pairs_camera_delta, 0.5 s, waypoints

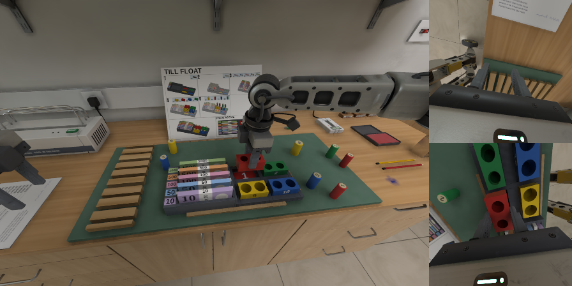R 109 48 470, 0 76 65, 10 64 -76, 39. L -399 103 327, 0 76 65, -12 -64 76, 48. Base. Camera 436, 0 -76 -65

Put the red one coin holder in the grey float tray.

R: position x=-8 y=+20 z=+10 rotation rx=+0.0 ry=-0.6 rz=+0.0 grip=-10 | L: position x=+1 y=+0 z=+0 rotation rx=+0.1 ry=+0.0 rz=-0.1 | base forward=-1 left=+0 turn_left=+0.0
